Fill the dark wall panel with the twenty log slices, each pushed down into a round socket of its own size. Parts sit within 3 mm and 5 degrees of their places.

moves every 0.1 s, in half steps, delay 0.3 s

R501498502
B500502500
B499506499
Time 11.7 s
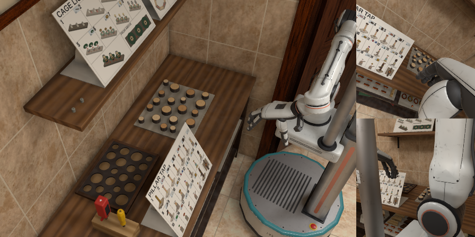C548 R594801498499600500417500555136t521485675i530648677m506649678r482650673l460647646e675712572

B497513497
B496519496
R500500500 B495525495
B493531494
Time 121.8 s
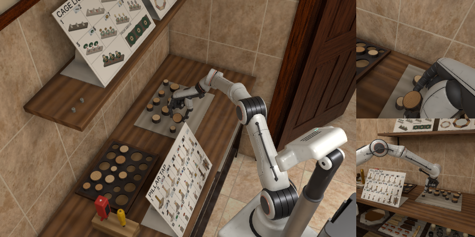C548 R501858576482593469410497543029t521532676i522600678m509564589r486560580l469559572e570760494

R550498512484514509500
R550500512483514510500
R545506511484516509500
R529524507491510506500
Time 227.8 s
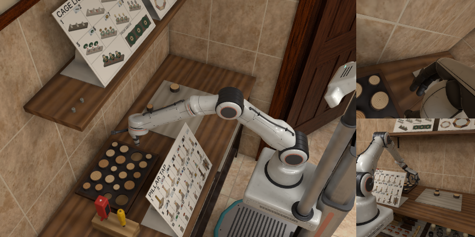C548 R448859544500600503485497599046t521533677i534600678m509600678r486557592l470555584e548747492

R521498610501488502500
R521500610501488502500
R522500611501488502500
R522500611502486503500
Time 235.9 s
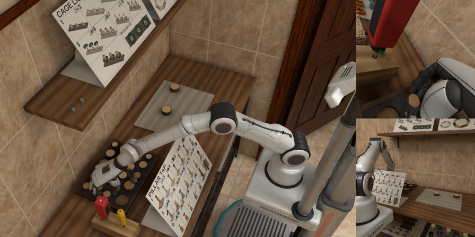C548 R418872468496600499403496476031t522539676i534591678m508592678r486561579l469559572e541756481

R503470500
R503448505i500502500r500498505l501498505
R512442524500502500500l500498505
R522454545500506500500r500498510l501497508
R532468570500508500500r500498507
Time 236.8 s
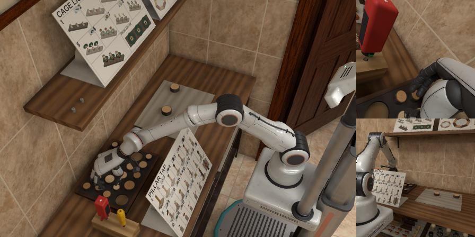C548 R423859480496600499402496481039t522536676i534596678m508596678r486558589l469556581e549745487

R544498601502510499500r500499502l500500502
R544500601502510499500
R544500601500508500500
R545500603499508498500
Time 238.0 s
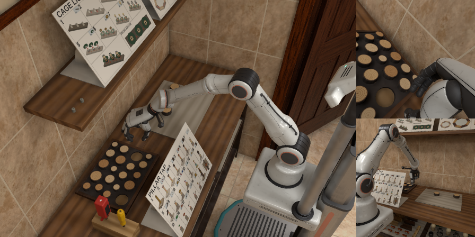C548 R450859543496600500400496502039t522536676i533597678m508596678r486557593l470556585e562737509

R544498601502510499500
R543498599500510500500
R546498600500510500500
R546498600502510499500
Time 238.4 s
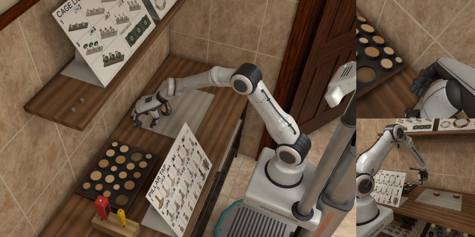C548 R460859568496600500401496510039t522536676i533597678m508596678r486557593l470556585e567739520

R543498599502510499500
R543500599502510499500
R543498599503510500500
R543496599501510502500
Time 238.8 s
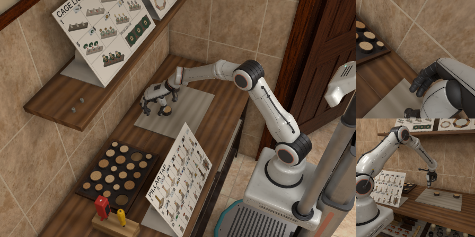C548 R469859588496600500401496517039t522536676i533597678m508596678r486557593l470556585e569742527

R543498599500510500500
R543498599502512499500
R545498598503512500500
R545498598503510500500
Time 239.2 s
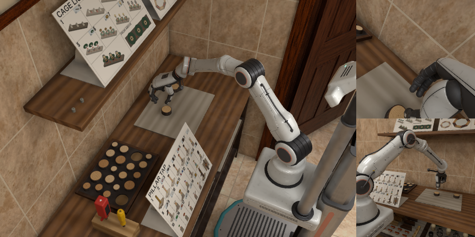C548 R478859610496600500403497524039t522536676i533597678m508596678r486557593l470556585e573748536

R543502599503510500500
R538508588503510500500
R533516575501508502500
R523522553501506502500
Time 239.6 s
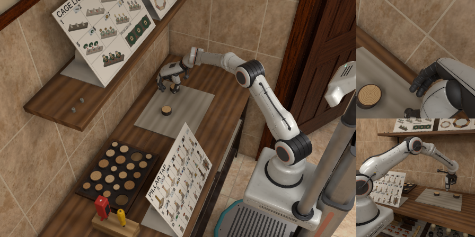C548 R488859632497600500405497532039t522536676i533597678m508596678r486557593l470556585e576757546

R515526531503504500500
R505516511
R501502502503502500500
hold
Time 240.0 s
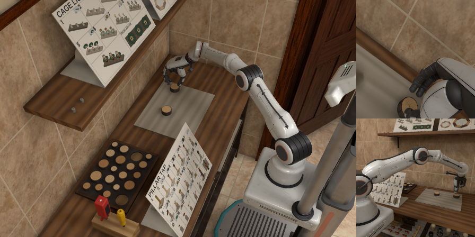C548 R495864649497600500407497537039t522536676i533597678m508596678r486557593l470556585e578773555

hold
R500498497
hold
R500498497t500494500i500506500m501507500
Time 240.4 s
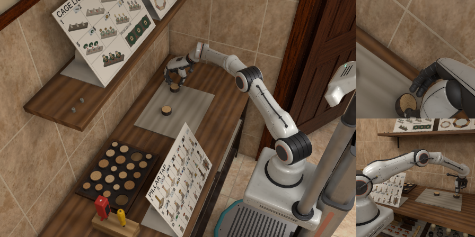C548 R495865651497600501408496538039t522536676i533597678m508596678r486557593l470556585e578773555

R500500497t500488500i500511500m501512500
R500502497
R500504497
R500502497
R500502497
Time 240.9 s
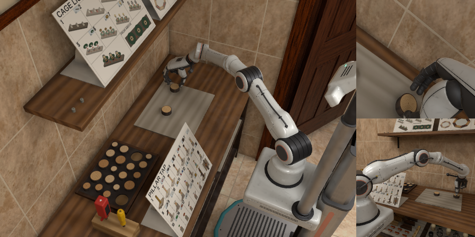C548 R495866650497600501408496538059t522527676i533606678m509607678r486557593l470556585e578773555

R502510499
R502526499
R502528499
R500514497
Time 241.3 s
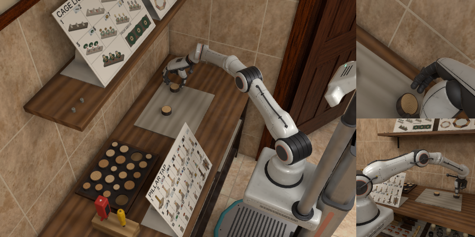C548 R495867650497600501408496538063t522524676i533608678m509608678r486557593l470556585e578774555

hold
R500498497
hold
hold
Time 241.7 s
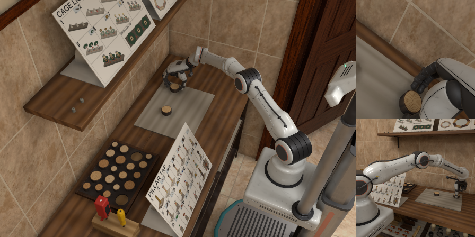C548 R495871650497600501408496538063t522524676i533608678m509608678r486557593l470556585e577776556

hold
R502496496t500505500i500495500m500495500
hold
Rt500505500
Rt500504500i500496500m500495500
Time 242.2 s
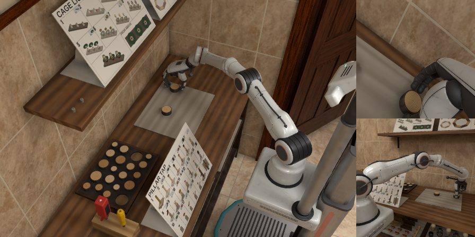C548 R495872650497600501408496538062t522524676i533608678m509608678r486557593l470556585e577776556

Rt499499500i500495500
Rt499500500i501500500m499500500
Rt500506499i500499499m500499499r500500499l500500499
Rt501512498i500498499m500498499r500500496l500500496
R500494497t501513498i499495499m500495499l501500496
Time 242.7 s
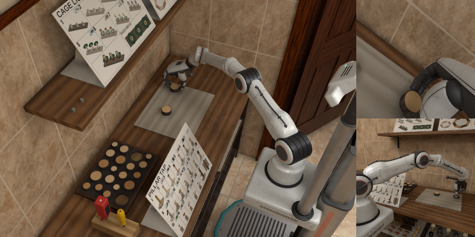C548 R495871650497600501408496538053t522528677i533602678m509602678r486557593l470556585e577776555

R500472497r500500496l501501496
R501450494i499493499m500493498r500500496l501501496
R495440479500494500500r500500496
R484450457500490500500r500501496l500501497
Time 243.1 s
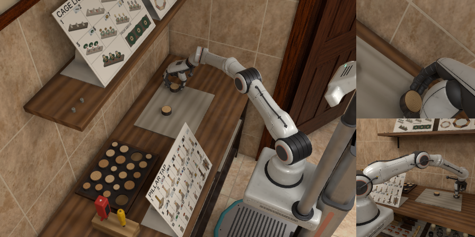C548 R495871650497600501408496538051t522530676i534602678m509603678r486557590l470556582e577776555

R473464431500486500500t501512498r500501496l500501497
R467476408499482498500
R463486399499482498500r500501496l500501497
R463492399499482498500
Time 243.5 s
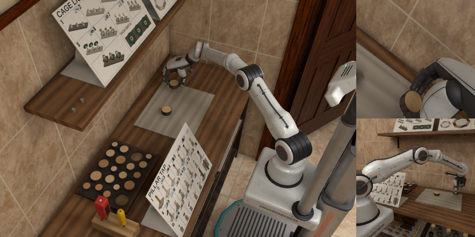C548 R493860644496600501406496534050t522530676i534601678m509602677r486557585l470557577e577764550

R462496397497482500500
R462498397498482501500r499502499l500501498
R463498399498482501500
R463498396497482500500
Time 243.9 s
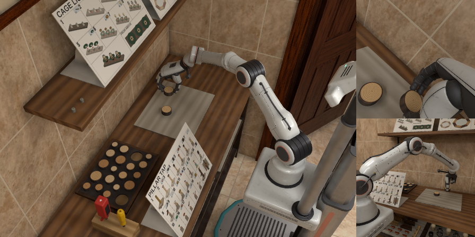C548 R486858626497600502403496522050t522530676i534601678m509602677r486558581l469559574e575755544

R463498396499482498500r499502499
R463498399497482500500
R463498399497482500500
R463498399498482501500
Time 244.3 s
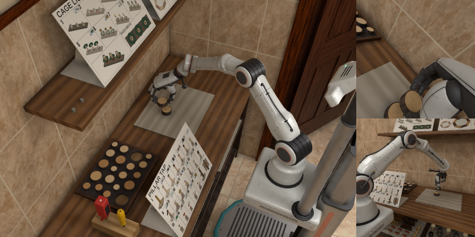C548 R477858604496600501400496509050t522530676i534601678m509602677r486560580l469560572e573747535

R463498399498482501500
R464496401498482501500
R464498401497482500500
R463498399497482500500
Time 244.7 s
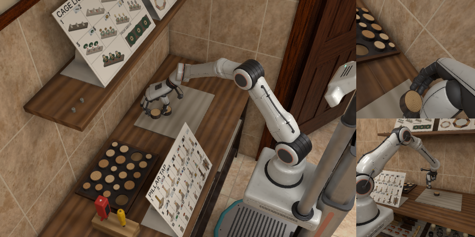C548 R468858579496600500400496494050t522530676i534601678m509602677r485561580l469560572e568742525

R461498400498482501500
R464496401498482501500
R466500399498482501500
R465502402498482501500
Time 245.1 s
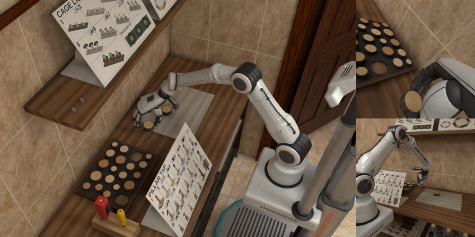C548 R461858560497600500402497482050t522530676i534601678m509602677r485561580l469560572e566740519

R467510411498484501500
R473516424498486501500
R482524447498490501500
R491524470498492501500
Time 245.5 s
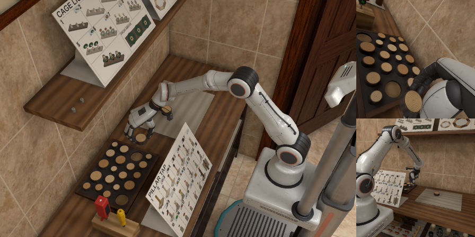C548 R452858538497600499405497469050t522530676i534601678m509602677r485561580l469560572e561740512

R496516488
hold
hold
hold
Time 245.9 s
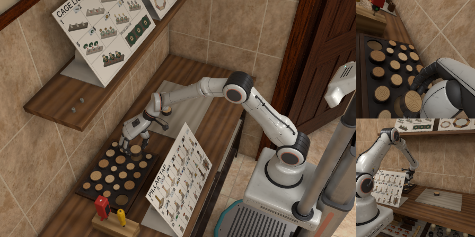C548 R448863526497600499408497461050t522530676i534601678m509602677r485561580l469560572e557743509

R503498500
hold
R503498500
R504498502
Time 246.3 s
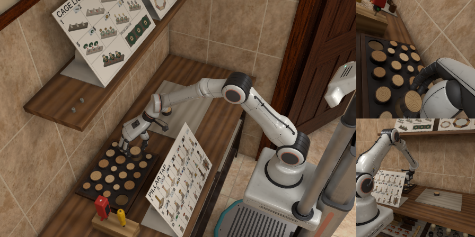C548 R447864525497600498408496460050t522530676i534601678m509602677r485561580l469560572e556743509

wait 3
R503508500
R504520502
R503522500
R503516500
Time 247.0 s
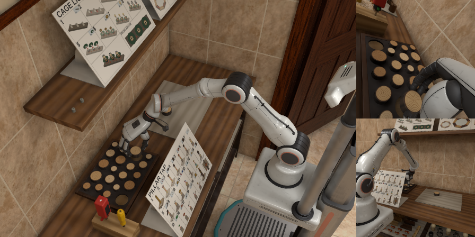C548 R448864525497600498408496460050t522530676i534601678m509602677r485561580l469560572e556743509

R502512499
R503514500
R503514500
R503512500
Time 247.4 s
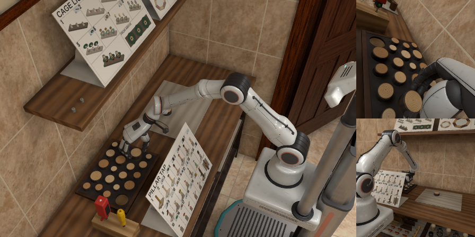C548 R448868526497600498408496460050t522530676i534601678m509602677r485561580l469560572e555745510

R502506499
hold
hold
Rt500506500i500497500m500497500
